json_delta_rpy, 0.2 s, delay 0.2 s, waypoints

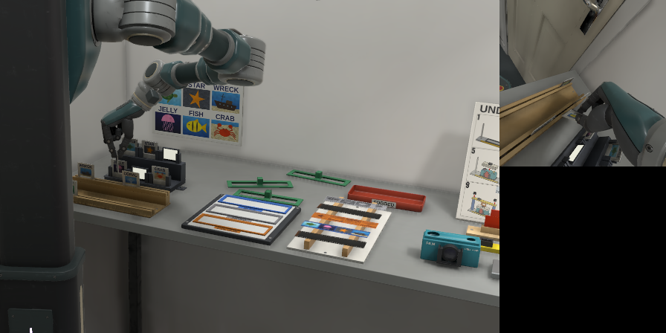R 543 -29 107, -1 5 -100, -9 100 5, 0, tips 15 39 124, 17 51 126, 6 45 63, -10 42 56, -22 41 52. Base. Camera -1188 -323 651, 95 -2 -31, -1 -100 4

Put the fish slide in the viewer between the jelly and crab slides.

{"arm": {"position": {"x": 13.7, "y": -12.3, "z": 4.7}, "rotation": {"roll": 0.1, "pitch": -0.1, "yaw": -32.3}, "thumb": {"thumb_x": 0.8, "thumb_y": 10.0, "thumb_z": -3.3}, "index": {"index_x": 1.9, "index_y": -11.2, "index_z": -4.6}, "middle": {"middle_x": 0.0, "middle_y": 0.0, "middle_z": -0.1}, "ring": {"ring_x": -0.5, "ring_y": 0.9, "ring_z": -0.5}, "little": {"little_x": 0.7, "little_y": -0.8, "little_z": 0.7}}, "base": {"forward": -0.8, "left": -0.2, "turn_left": 0.0}}
